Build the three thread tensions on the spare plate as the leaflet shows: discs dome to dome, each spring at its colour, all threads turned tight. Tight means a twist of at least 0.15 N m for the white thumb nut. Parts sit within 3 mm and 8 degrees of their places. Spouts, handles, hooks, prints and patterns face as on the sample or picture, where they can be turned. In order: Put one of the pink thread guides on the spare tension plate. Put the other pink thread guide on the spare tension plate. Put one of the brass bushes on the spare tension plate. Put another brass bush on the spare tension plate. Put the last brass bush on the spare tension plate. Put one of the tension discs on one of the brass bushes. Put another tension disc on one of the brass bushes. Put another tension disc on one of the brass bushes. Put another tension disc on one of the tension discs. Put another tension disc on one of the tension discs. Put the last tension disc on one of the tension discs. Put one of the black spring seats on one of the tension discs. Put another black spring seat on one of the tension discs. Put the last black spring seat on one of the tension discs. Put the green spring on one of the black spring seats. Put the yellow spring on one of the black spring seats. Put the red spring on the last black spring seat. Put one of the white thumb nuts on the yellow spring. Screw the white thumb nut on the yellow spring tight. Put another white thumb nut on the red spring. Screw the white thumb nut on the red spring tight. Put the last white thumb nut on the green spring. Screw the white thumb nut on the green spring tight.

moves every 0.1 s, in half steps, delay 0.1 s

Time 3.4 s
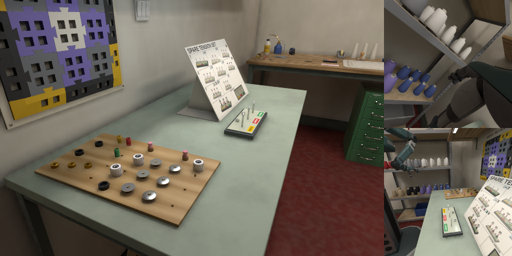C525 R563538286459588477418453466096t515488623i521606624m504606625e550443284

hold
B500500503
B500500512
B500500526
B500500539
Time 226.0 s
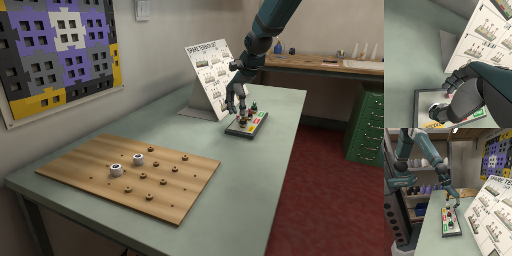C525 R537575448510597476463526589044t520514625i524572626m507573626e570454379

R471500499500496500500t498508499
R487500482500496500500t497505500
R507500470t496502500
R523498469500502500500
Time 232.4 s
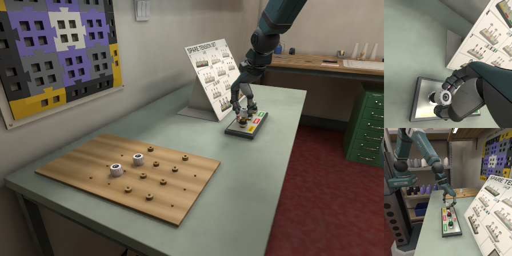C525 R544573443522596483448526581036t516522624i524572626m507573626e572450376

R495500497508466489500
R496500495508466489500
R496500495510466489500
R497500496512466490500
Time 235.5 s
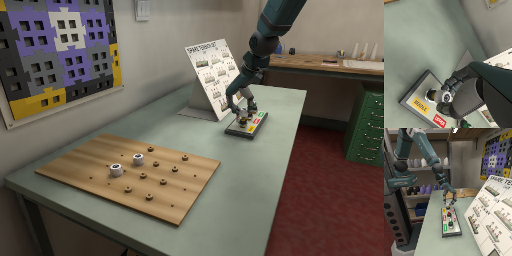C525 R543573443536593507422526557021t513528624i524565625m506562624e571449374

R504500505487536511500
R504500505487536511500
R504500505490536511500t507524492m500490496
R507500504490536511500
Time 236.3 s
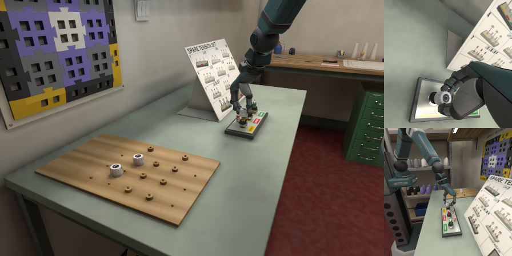C525 R543573444516597480456525586020t509528624i524564625m507564625e573450376

R506502501494536512500
R507502499494538512500t513523492
R507502499495538513500
R507502499495536513500
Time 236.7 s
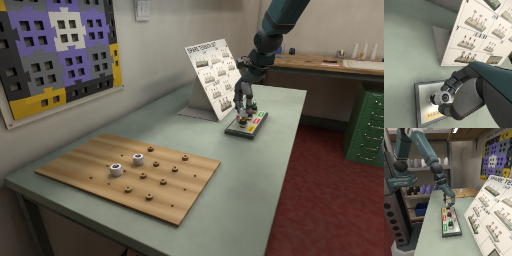C525 R544573444500597474478525594020t509529624i524563625m507564625e574449376

R505502498497536514500
R505504498497536514500t514522492m498487495
R506504497499536515500
R506504497499536515500t515522492
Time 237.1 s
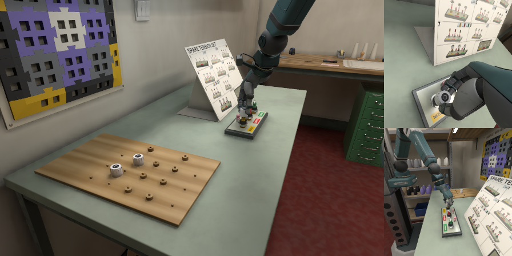C525 R544573443483595475499525597019t509530623i524563625m507565625e575448376

R505504496500536518500
R505504496501536519500
R505504496501536519500t516522493
R503504495502532517500t513517495i499493498m500490496
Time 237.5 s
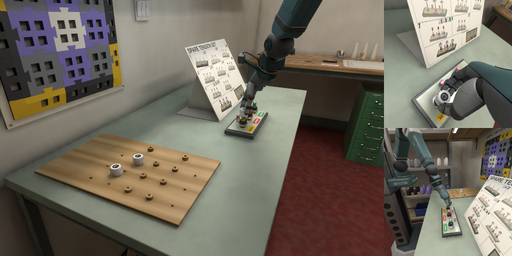C525 R544573443466592483521525595019t510530623i524564625m506565625e576447375

R502504496501520512500t504505499i500498499m500496499
Rt500499500i500501500m500501500
Rt500496500i499503500m500503500
Rt501494500i499504500m500505500
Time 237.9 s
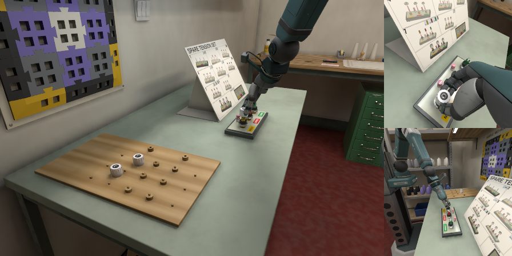C525 R544573443458590489530525592021t508529623i524565625m506567625e577447374

Rt504492501i499507500m500507500
Rt505494501i500507500m500504500
Ri500503500
Rt503499501
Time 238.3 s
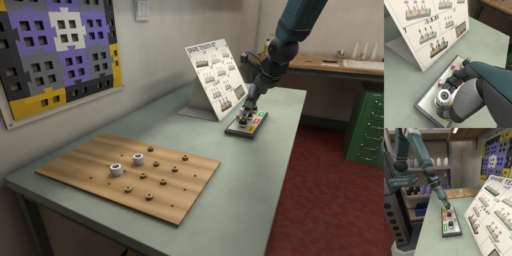C525 R544574443458590488530526592036t513522624i524573625m506573625e576447375

hold
hold
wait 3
R499500502499488493500
R496500503497476485500
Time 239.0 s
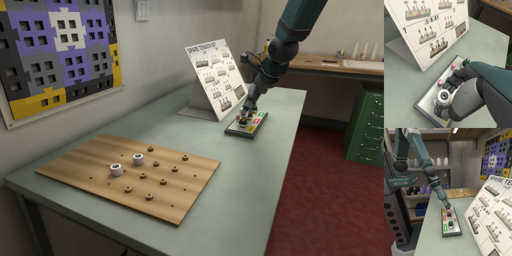C525 R544574443460591487528525593036t515521625i523572625m506573625e576447375

R496498503496470482500
R496498503496468482500
R495500502498468483500
R495500502499468484500
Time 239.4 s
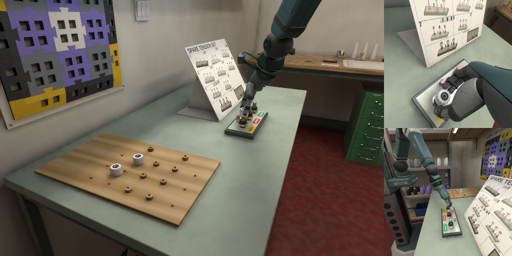C525 R544574443476594477509526596036t515521625i523572625m506573625e576448375

R495500502498468486500
R496498503498466486500
R496498503500466487500
R496498500502466488500
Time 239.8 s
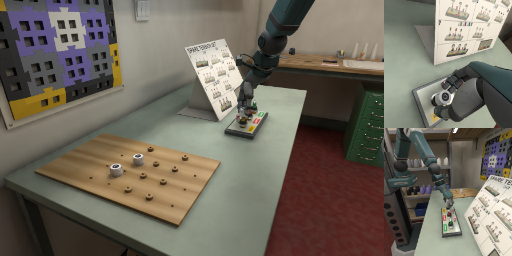C525 R544574443492596473489526596036t515521625i523572625m506573625e575449376

R496500500502466488500
R496500500502466488500
R496500500504466488500
R495500497506466489500
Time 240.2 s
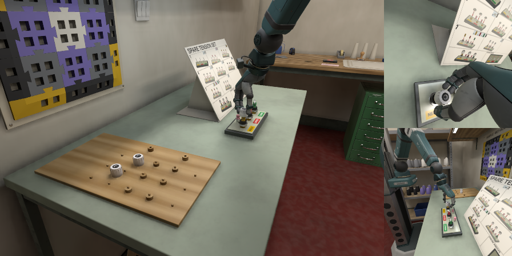C525 R544574444508597475468526591036t515521625i523572625m506573625e573450376

R495500497506466489500
R496500498506468489500
R496500498506468489500
R496500498506466489500
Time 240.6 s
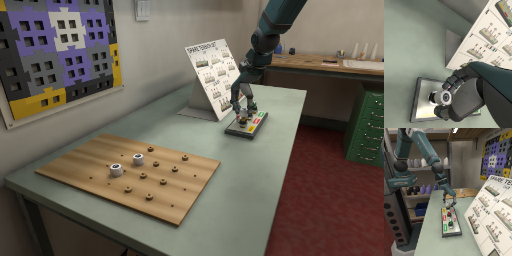C525 R544574443521596483449526582036t515521625i523572625m506573625e572450376

R496500498508466489500
R496500498507468490500
R497500496505480494500
hold
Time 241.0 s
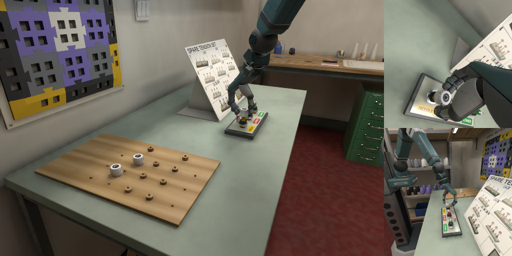C525 R543574443530595493434526571036t515521625i523572625m506573625e572449375

hold
hold
Rt500506500i500496500m500495500
hold
Rt500505500i500496500m500495500
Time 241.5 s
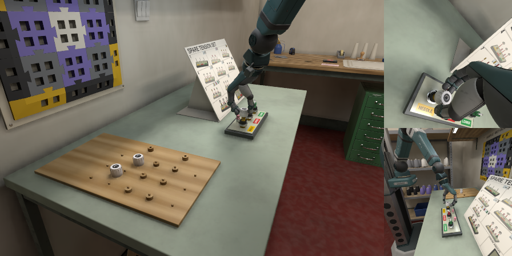C525 R543574443530595493434526571029t515525625i523570625m506569625e572449375

Rt500505500i500496500m500495500
Rt500500499i500496500m500495500
Rt500499500i500501500m500495500
Rm500498500
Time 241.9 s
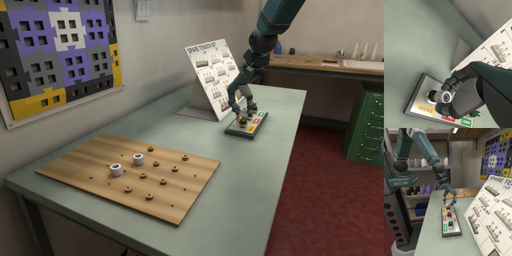C525 R543574443530595493434526571025t515525624i524568625m506564626e572449375

Rt501510498i500496499m500497498
Rt502518496i499492499m500494497
Rt501512497i500494499m500496498
Rt501513497i499494499m500494498
Rt501515496i499493498m500493497
Rt501516495
Ri499493498
hold
Rm499492497
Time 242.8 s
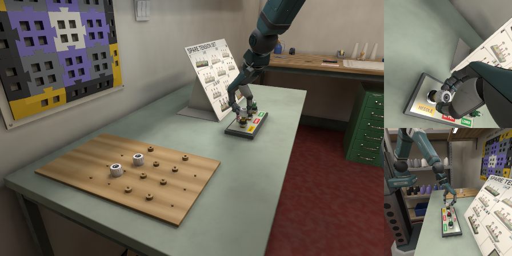C525 R543574443530595493434526571021t515528624i524566625m507564625e572449375

R502498501497506501500
R501498503495518506500
R503500504494526508500
R503500504493528510500t503518495i499492498
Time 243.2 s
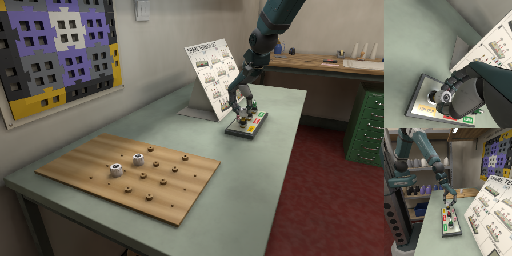C525 R543574443526596488441526577021t514528624i524566625m506564625e572450376

R504500502493530510500t504521493i498491497m500490496
R505500503493530510500t505523492i498490497
R505500503493530510500
R505500503495530509500t507523493m500489496
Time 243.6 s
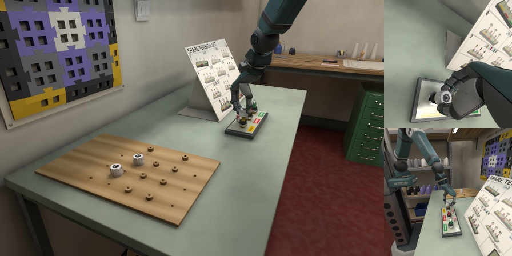C525 R543574443515597479457526586021t511528624i523564625m506565625e573450376

R506500501496522507500i499492498
R504500500498512504500
Rt510523492m499488495
hold
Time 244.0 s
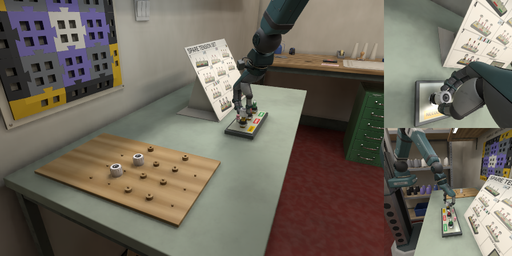C525 R543573443509597477465525590020t510529624i524564625m507565625e573450376

hold
R504500500496512503500t511523492i498492497m498487495
R506500501495524509500
R506500501494530511500t512523492
R506500501496530512500
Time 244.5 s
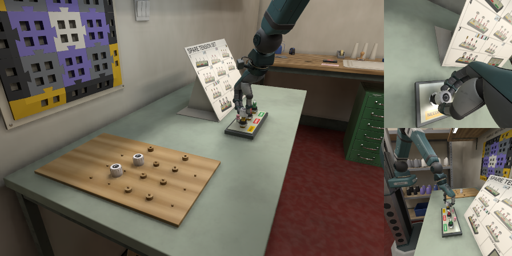C525 R544574443503597475474525593020t510530624i524564625m506565625e574449376

R504500500496530512500t513522493i498491497
R506500501496530512500
R506500501498530512500t516521493
R504500500499528511500
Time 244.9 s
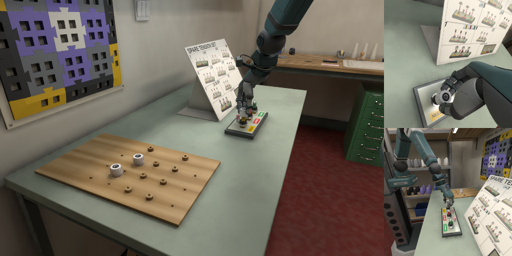C525 R544574443490596473491526596019t509530623i524564625m505564625e575449376

R504500500499518506500
hold
Rt517521493i497490497
R502500501500502500500
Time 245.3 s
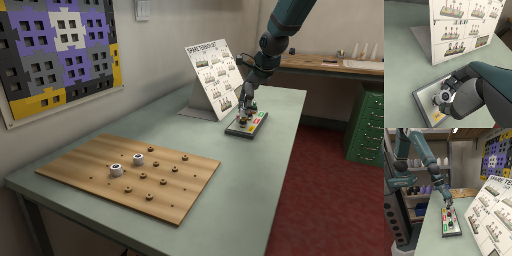C525 R544574443483595475500526597019t509531623i524565625m505564625e575449376

R502500501499504502500
R502500501500514504500
R504500500502522510500
R504502500502528513500
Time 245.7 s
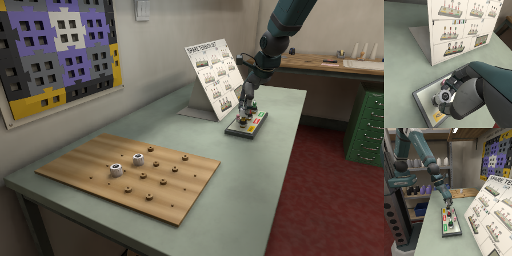C525 R544574443479595476505526597019t510530623i524565625m505565625e575448375

R504502500502530514500
R504502500502528514500
R505502498502528514500
R504502497503528515500
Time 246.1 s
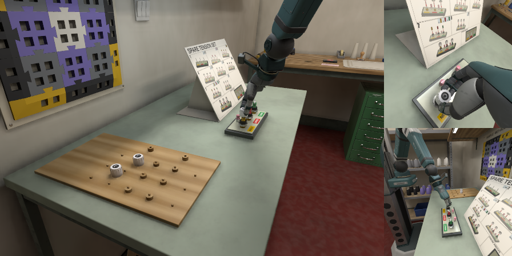C525 R544574443466593483520525595020t512530624i523565625m505565625e576447375

R504502497503526515500
R501502498502518510500
hold
hold
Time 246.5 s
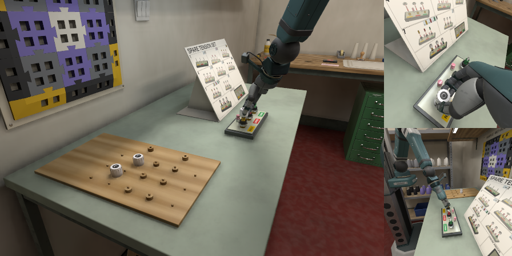C525 R545574443456589490532525591020t513530624i523565625m505564625e577447374

Rt511517495i499492498m500491497
Rt504506499i500497499m500497499
Rt500499500i500501500m500501500
Rt500497500i499503500m500503500
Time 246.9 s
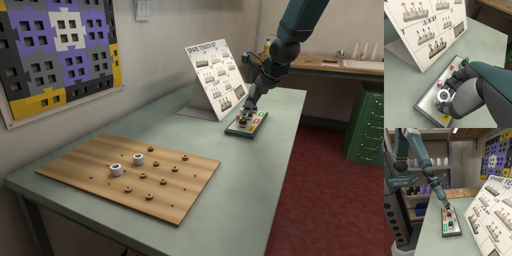C525 R545574443456589490532525591022t512529624i524566625m505565625e577447374

Rt501495500i499505500m500505500
Rt503493500i500508500m500507500
Ri501505500m501507500
Ri501501500m501503500
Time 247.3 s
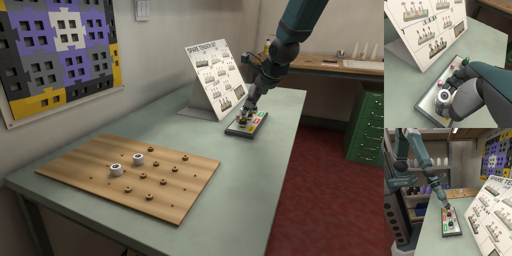C525 R544574443456589490532526591036t514522624i523573625m506573625e577447375

Rt501499500m501500500
hold
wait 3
R500492500
R500484500
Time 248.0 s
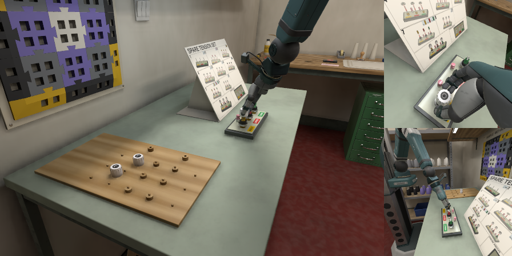C525 R544573443456589490532526591036t515521624i524572625m507573625e577447374

R500468500
R497456496500498500500t500499500i500501500m500501500
R483452489501492498500
R466460478500484496500
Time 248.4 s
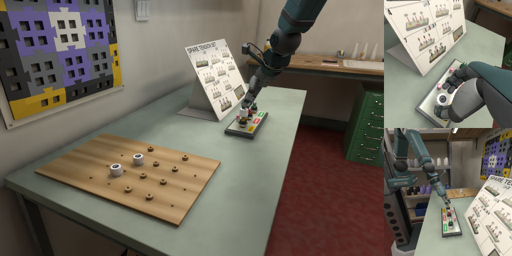C525 R543565442457590490530525592037t515521624i524573625m507573625e578442369

R450476470501476494500
R442490465504472493500
R435498459504470493500
R432500458504468493500
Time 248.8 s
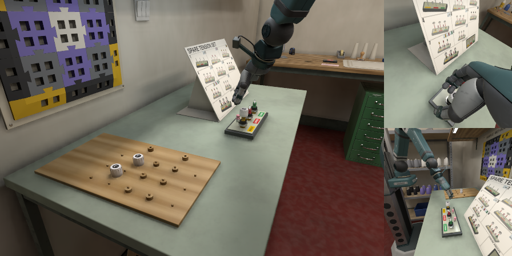C525 R533562435464592484513522597038t515520624i524573625m507574625e574440364

R432502458504468493500
R432502458505466494500
R434502459506466492500
R435500457508466493500
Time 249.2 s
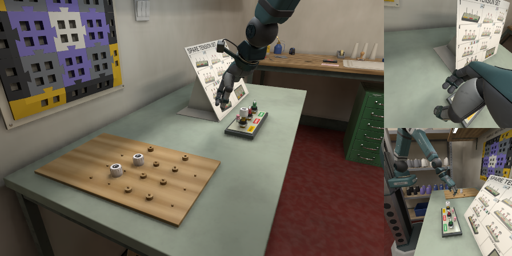C525 R520563426474594480490518598038t515520624i524573625m507574625e569440362

R435500457508466493500
R435502457508466493500
R435502457508466493500
R436502458510466494500
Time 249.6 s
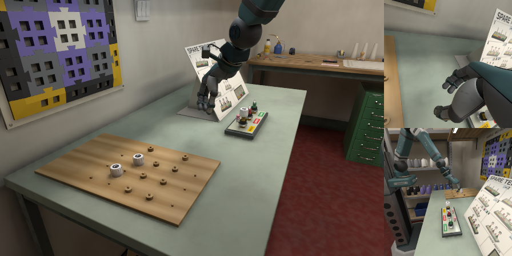C525 R507563418484597480467513593038t515520624i524573625m507574625e563441359

R437502456510466494500
R436502455510466494500
R434502454510466494500
R434502454511466497500
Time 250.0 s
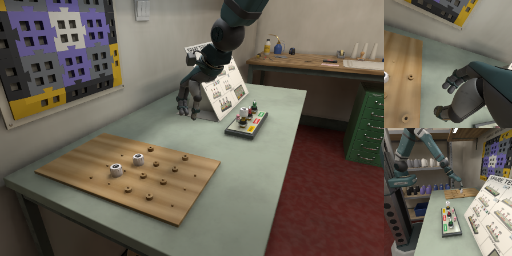C525 R494563409493599485445509583038t515520624i524573625m507574625e558442356

R436502455511466497500
R436502455511468497500
R435504452510470498500
R435506452512470499500
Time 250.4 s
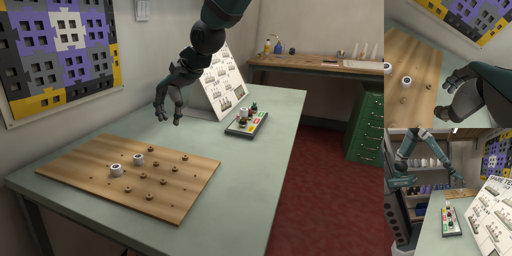C525 R481564400498600491427505568038t515520624i524573625m507574625e552444353

R438514454510472498500
R444526457510474498500
R451540463509478500500
R461550471506484501500
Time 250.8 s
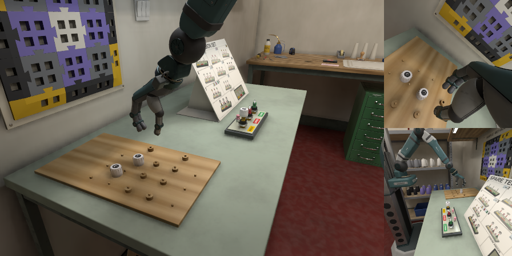C525 R470569392500600499415501553038t515520624i524573625m507574625e544449351

R474554480503490499500
R485550490
R492536494
R497524496501500503500
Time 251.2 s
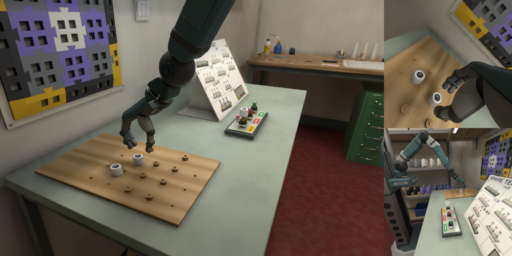C525 R466579390501600500413501549038t515520624i524573625m507574625e538456353

hold
R500504500500500500500
R500500500
hold
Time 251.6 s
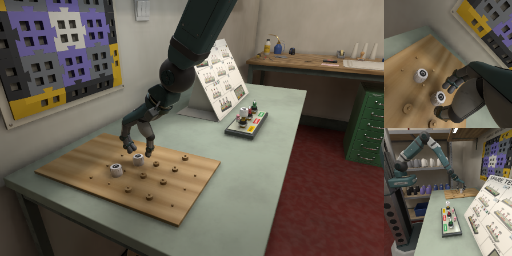C525 R466581389500600500413500549038t515520624i524573625m507574625e537457353

R500500500
R496506503
R494516503
R493524505
R494528503
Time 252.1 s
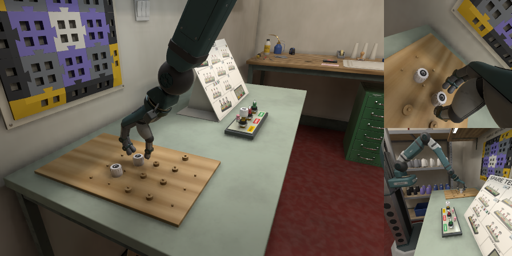C525 R465584390501600500413500549038t515520624i524573625m507574625e535459354

R496524503
R499520502
R500510500
hold
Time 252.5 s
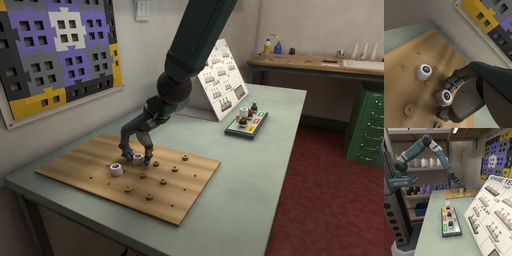C525 R464588390500600500413500549038t515520624i524573625m507574625e534462355

hold
Rt500504500i500496500m500496500
hold
Rt500504500i500496500m500496500
Rt500503500i500496500m500496500
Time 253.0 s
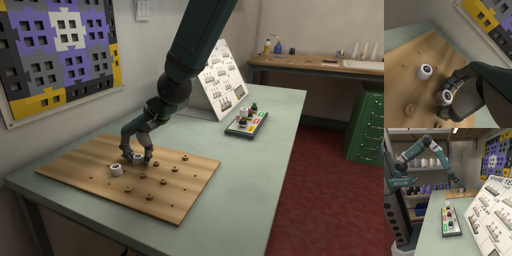C525 R464588390500600500413500549031t515523624i524569625m507570625e534462355

Rt500503500i500496500m500496500
Rt500503500i500496500m500496500
Rt500503500i500496500m500496500
Rt500499500i500496500m500496500
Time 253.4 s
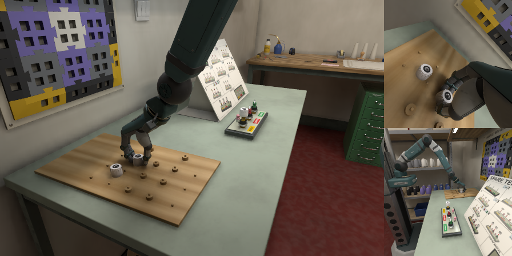C525 R464588390500600500413500549024t515526624i524565625m507566625e534462355

Rt500501500i499500500m500499500
Rt501507498i499499499m500499499
Rt501513497i499497499m500497498
Rt501513497i500495499m499495498
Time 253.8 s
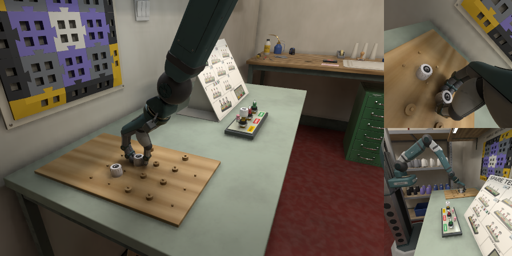C525 R464588390500600500413500549023t515527624i523564625m507565625e534462355

hold
Ri499493498m500494498
hold
hold
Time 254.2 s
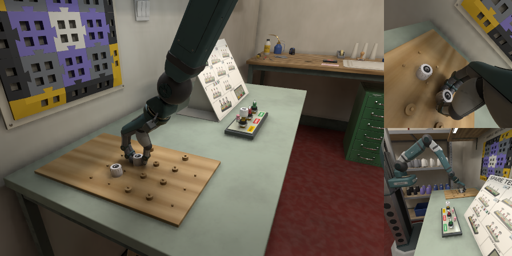C525 R464588390500600500413500549021t515528624i524564625m507564625e534462355

R500486500
R500466500
R502434501
R504410505
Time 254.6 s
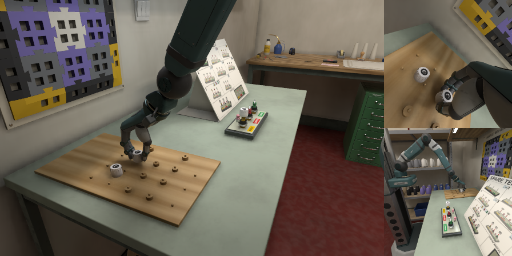C525 R464581390500600500413500549021t515528624i524564625m507564625e537457353

R520404517500506500500
R541418533500510500500
R563446551500516500500
R578476563500518500500
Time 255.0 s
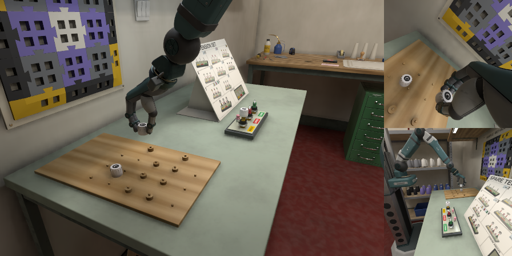C525 R472564396500600500416500555021t515528624i524564625m507564625e548446351

R585494570500522500500
R589500571498522499500
R591500572499522497500
R590500574501522498500
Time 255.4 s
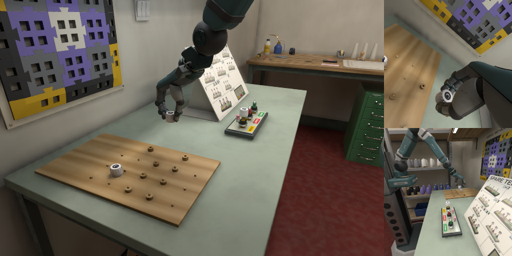C525 R490563411500600500426500568021t515528624i524564625m507564625e556443356

R590500574500522500500
R591500572500524500500
R591500572500524500500
R591500572501522498500
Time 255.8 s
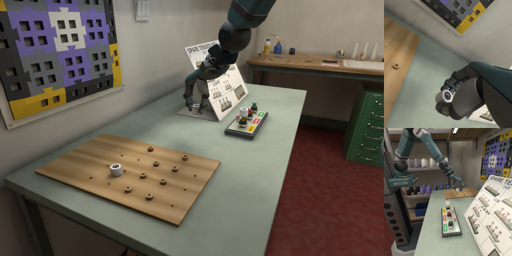C525 R508563425500600500439500579021t515528624i524564625m507564625e563442361

R591500572501522498500
R592500571500524500500
R592500571500524500500
R591500572501522498500
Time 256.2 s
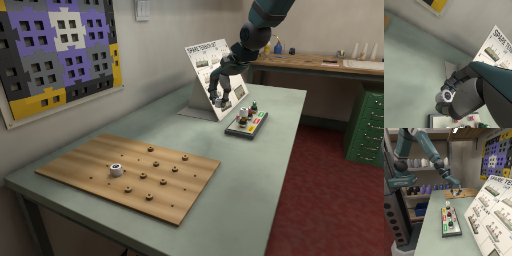C525 R526564440500600499453500588021t515528624i524564625m507564625e570443367

R591500572501522498500
R592500571501522498500
R588504569501520498500
R580512562503518499500
